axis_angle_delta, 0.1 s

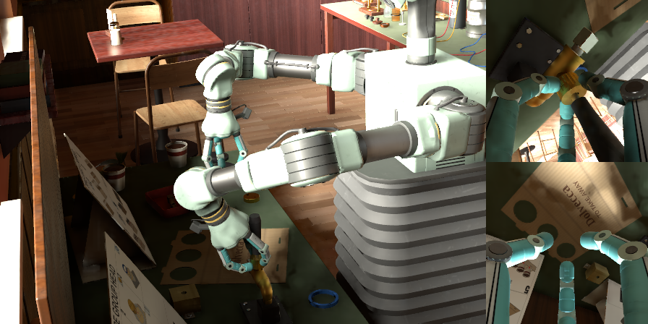R 456 -185 230, 0 0 -100, -2 100 0, 36, tips 0 -26 146, 22 13 147, -22 13 146. L 463 102 122, -49 -12 -87, -21 -94 26, 25, tips 0 23 145, 13 -9 144, -20 -11 146. Base. Camera 787 1545 952, -20 -91 -37, -97 24 -7

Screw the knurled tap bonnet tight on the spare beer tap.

right position: 0.0 0.0 0.0; gripper: 3.6; thumb: 0.0 0.0 0.0; index: 0.0 0.0 0.0; middle: 0.0 0.0 0.0
left position: 0.0 -0.4 0.2; rotation: 0.02 -0.01 -1.00 25.2; gripper: 1.0; thumb: 0.0 -1.8 -0.8; index: -1.4 0.8 -0.9; middle: 1.9 1.8 -1.3
base: 0.0 0.0 0.0
